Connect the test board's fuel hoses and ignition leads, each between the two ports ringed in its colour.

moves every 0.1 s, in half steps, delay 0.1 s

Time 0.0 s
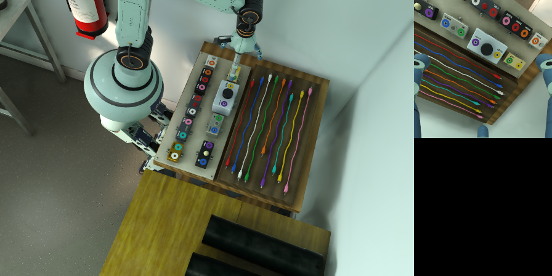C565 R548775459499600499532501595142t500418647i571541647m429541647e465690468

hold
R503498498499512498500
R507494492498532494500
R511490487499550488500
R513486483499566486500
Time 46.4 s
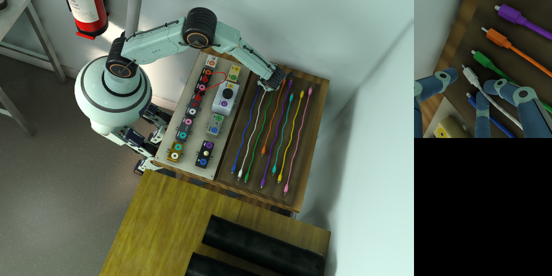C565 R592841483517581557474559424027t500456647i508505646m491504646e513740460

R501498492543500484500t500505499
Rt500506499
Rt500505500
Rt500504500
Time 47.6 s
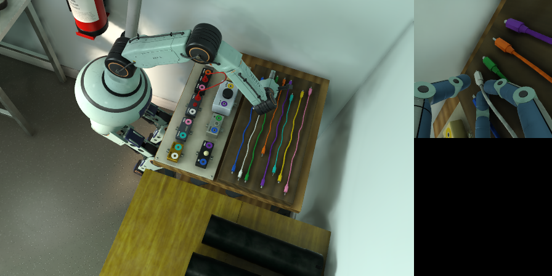C565 R593840482526556579482583446015t500474646i509505646m491504646e516746452

Rt500505500
Rt500505500
R500496500t500505500
R500490500t500505500
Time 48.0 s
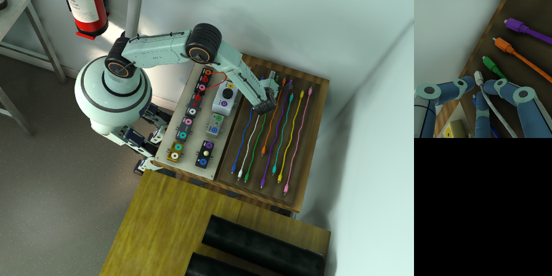C565 R593840482526556579482583446011t500480646i509505646m491504646e516746452

R500480500t500505500
R500472500t500505500
R500476500t500505500
R500488500t500501500
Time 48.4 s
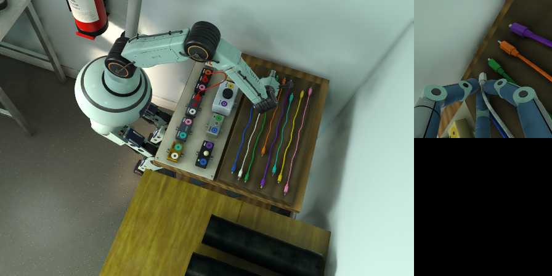C565 R593836482526556578482583446006t500486646i509505646m491504646e514744453

Rt500503499i495497498m505497498
Rt500501500i500499500m501500500
Rt500504498i495497497m505498497
Rt500508496i490495494m510495494
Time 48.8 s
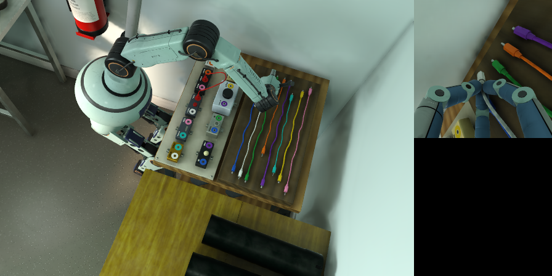C565 R593834482526556578482583446003t500489646i508504646m492503646e513743453

Rt500501500i499500500m501500500
Rt500503498i494497497m506498497
Rt500507497i489494494m511495494
Rt500509495i487493492m513494492
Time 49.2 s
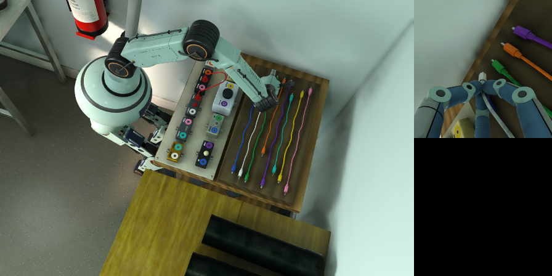C565 R593834482526556578482583446002t500490646i508504646m492503646e513743453

hold
hold
Rt500508496
hold
